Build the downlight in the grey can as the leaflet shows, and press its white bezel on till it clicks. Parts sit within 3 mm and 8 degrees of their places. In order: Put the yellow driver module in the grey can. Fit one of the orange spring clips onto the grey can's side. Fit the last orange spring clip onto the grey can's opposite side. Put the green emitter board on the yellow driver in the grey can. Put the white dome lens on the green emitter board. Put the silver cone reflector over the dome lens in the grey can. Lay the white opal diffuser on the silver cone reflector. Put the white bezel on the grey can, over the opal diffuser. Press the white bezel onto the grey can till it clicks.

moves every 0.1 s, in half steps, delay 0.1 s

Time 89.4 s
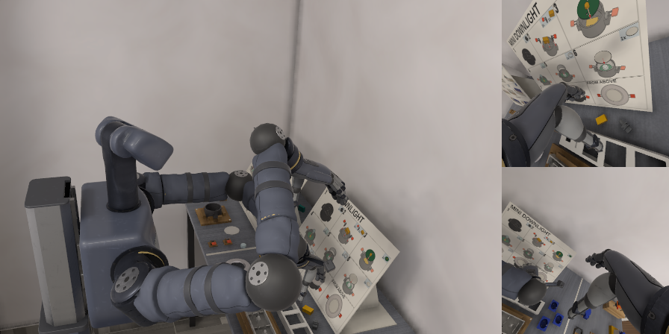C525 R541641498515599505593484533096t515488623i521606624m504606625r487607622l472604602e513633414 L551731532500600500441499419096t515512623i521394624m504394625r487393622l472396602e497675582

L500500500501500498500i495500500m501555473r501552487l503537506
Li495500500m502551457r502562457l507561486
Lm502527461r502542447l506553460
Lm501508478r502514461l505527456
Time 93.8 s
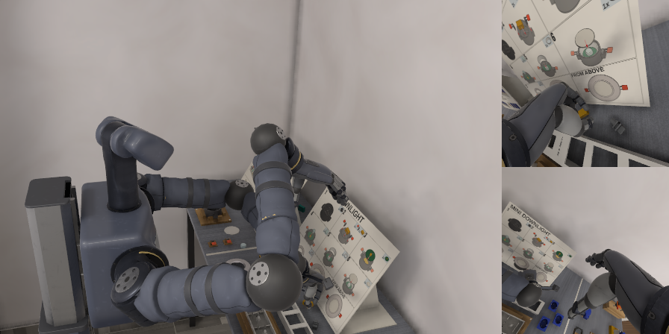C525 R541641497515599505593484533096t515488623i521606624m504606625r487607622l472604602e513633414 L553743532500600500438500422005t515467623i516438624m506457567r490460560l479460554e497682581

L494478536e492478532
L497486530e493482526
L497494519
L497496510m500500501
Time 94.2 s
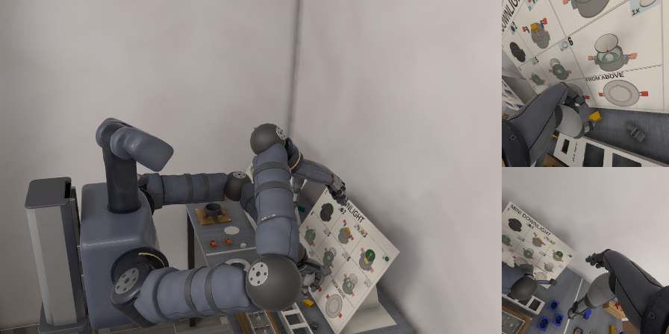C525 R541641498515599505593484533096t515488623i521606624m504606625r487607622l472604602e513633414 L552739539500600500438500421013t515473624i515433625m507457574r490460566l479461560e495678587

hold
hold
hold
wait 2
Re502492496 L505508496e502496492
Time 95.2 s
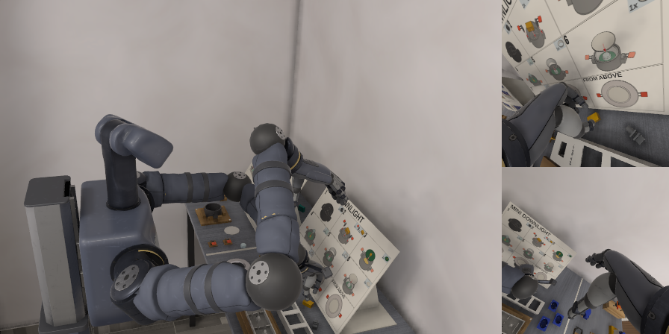C525 R541641497515599505593484533096t515488623i521606624m504606625r487607622l472604602e513632413 L553743538500600500438500422013t515473624i515433625m507457574r490460566l479461560e495680585

L503528499500502500500
L500516500
L500508500
hold
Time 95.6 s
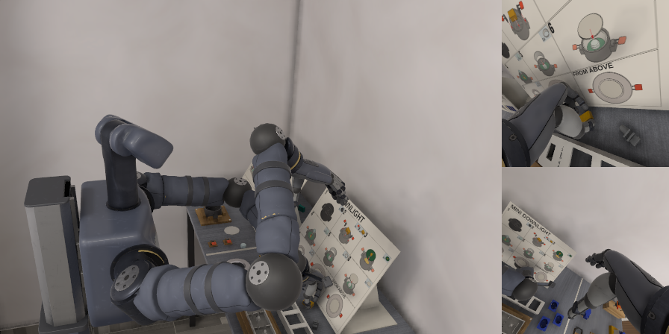C525 R541641497515599505593484533096t515488623i521606624m504606625r487607622l472604602e513632414 L554748538500600500437500422013t515473624i515434625m507457574r490460566l479461560e495683584

hold
Li499499501
hold
Lt500496500i500503500
Lt500495500i501507499
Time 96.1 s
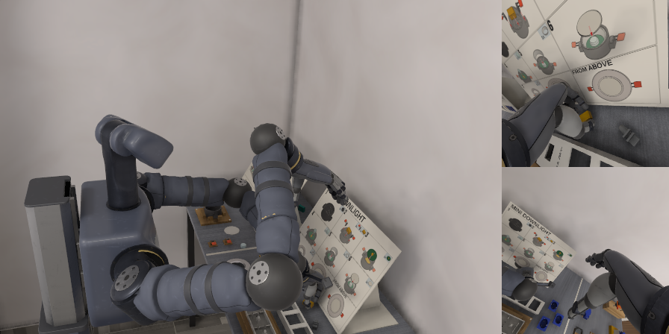C525 R541641498515599505593484533096t515488623i521606624m504606625r487607622l472604602e513632414 L554749538500600500437500423014t515473624i515432626m507457574r490460566l479461560e495683584

Li501507499
Lt499496500i500506500
Lt499500500i499500500
Lt500495499i500504499m500500499r500500499l500500499
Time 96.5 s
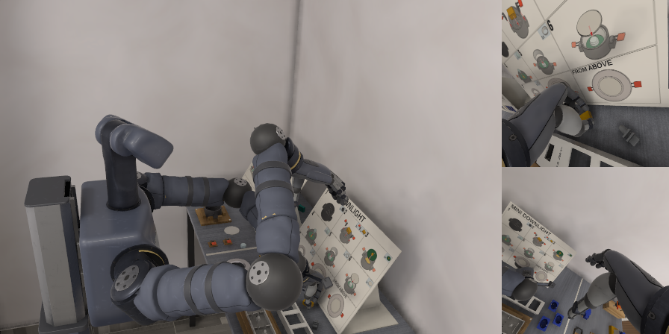C525 R541641498515599505593484533096t515488623i521606624m504606625r487607622l472604602e513632414 L554749538500600500437500423007t515469625i516438626m507457574r490460566l479461560e495683584

Lt501493498i501506498m500500497r500500497l500500497
L500498500
L500494500t501492498i501507498m500500497r500500497l501500497
L500486500m500500497r500500497l501499498
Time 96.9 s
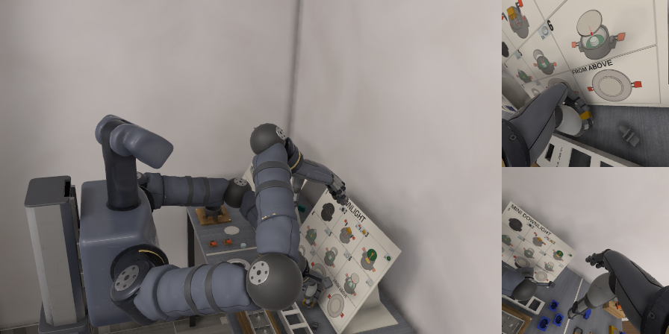C525 R541641498515599505593484533096t515488623i521606624m504606625r487607622l472604602e513632414 L554748538500600500437500423005t515468624i515439625m507457572r490460563l479461557e495683584

L500478500m500500497l501499498
L500476500m500500497r500500497l500500498
L499476502
L499480502m500500497r500499498l500500498
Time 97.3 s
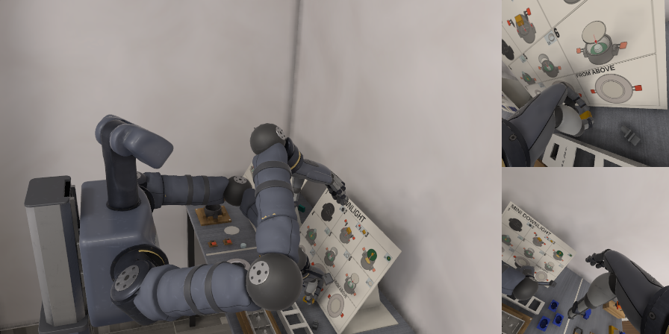C525 R541641498515599505593484533096t515488623i521606624m504606625r487607622l472604602e513632414 L554744538500600500437500423005t515468624i515439625m507456568r491460560l479460554e495680585

L500482500
hold
L500496500t501493498m500499498r499499499l500499499
hold
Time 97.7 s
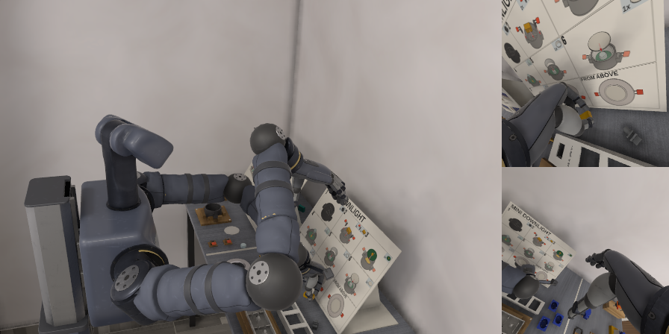C525 R541641498515599505593484533096t515488623i521606624m504606625r487607622l472604602e513632414 L554741538500600500437500423005t515468624i515439625m507456566r491459558l479460553e495679585

hold
L496478507e497482510
L489458517500502500500e494470524
L472458544499506497500e477470560
L452474572499510497500e460480587
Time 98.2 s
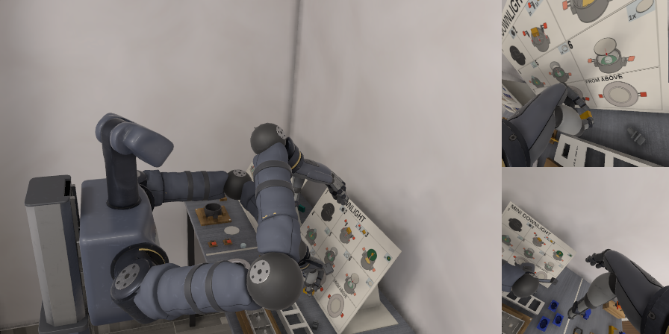C525 R541642497515599505593484533096t515488623i521606624m504606625r487607622l472604602e513632414 L553736540500600500436500423006t515468624i515439625m507455564r490458558l478459552e493675591

Re500496500 L446482589496510498500e443484601
L440490590496512498500e433490600
L443492590496512498500e423490597
L442498587498512499500e419492588
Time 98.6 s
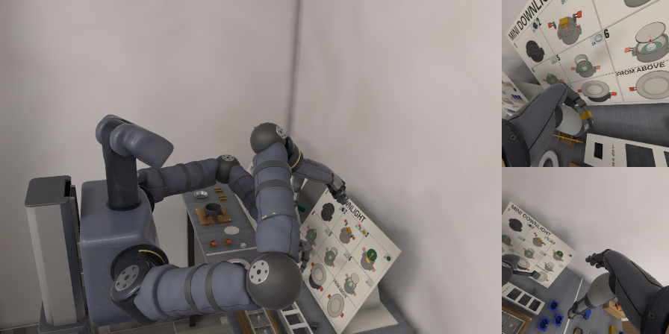C525 R541641498515599505593484534096t515488623i521606624m504606625r487607622l472604602e513632414 L541732559503600498430501429006t515468624i515439625m507455564r490458558l478459552e479672613

L444496588498510499500
L443498590498512499500
L443498590498512499500
L443498590498512499500e386494559
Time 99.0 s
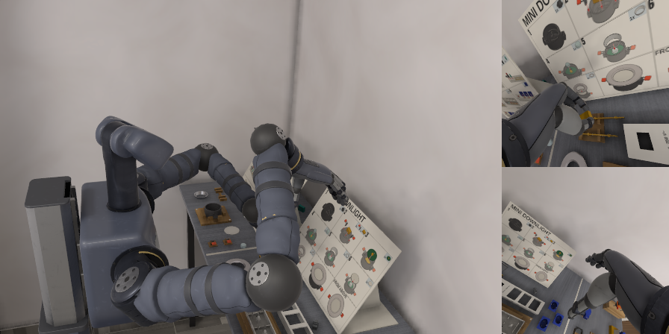C525 R541641497515599505593484533096t515488623i521606624m504606625r487607622l472604602e513633414 L531732575504600496425500434006t515468624i515439625m507455564r490458558l478459552e464671626

L444498588496510498500e379490553
L444500588496510498500
L443500590498512499500
L443500590498512499500
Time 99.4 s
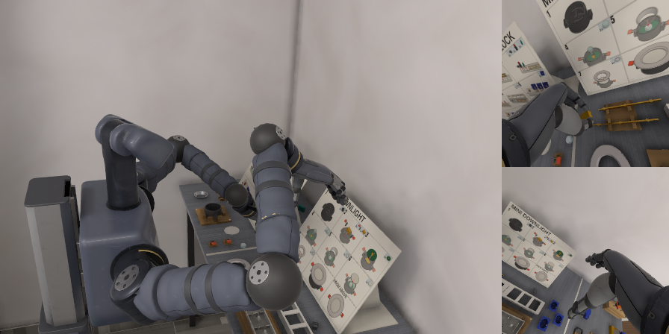C525 R541641498515599505593484534096t515488623i521606624m504606625r487607622l472604602e513632413 L519731594505600494420500441006t515468624i515439625m507455564r490458558l478459552e438670638

L443500590496512498500
L444500588496512498500
L443498590496510498500
L443500590498510499500
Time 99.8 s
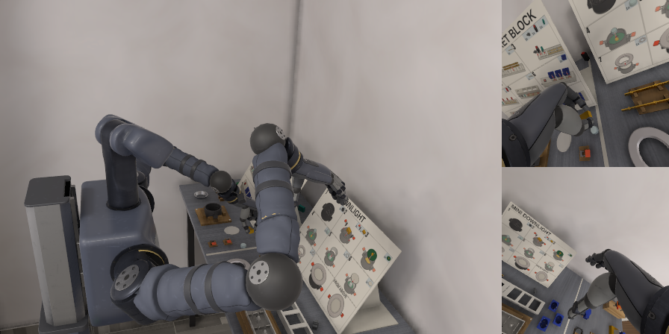C525 R541641498515599505593484534096t515488623i521606624m504606625r487607622l472604602e513632413 L505731615505599491414500449006t515468624i515439625m507455564r490458558l478459552e405671639

L443500590498512499500
L445500591496512498500
L445500591496512498500
L444500588498512499500e443506476
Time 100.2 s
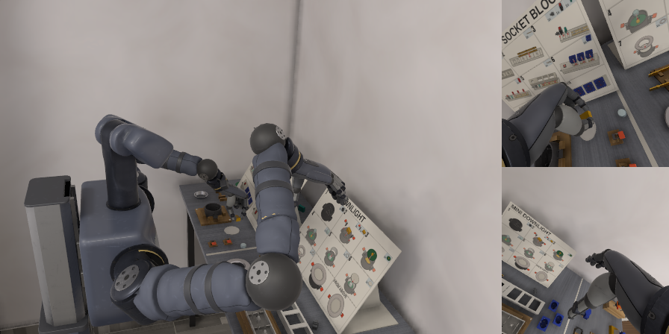C525 R541641498515599505593484533096t515488623i521606624m504606625r487607622l472604602e513632413 L493731635506599488410500456006t515468624i515439625m507455564r490458558l478459552e387671635

L444500588498512499500e455506478
L445500591498512499500e467508482
L445500591498512499500
L445502586498512499500
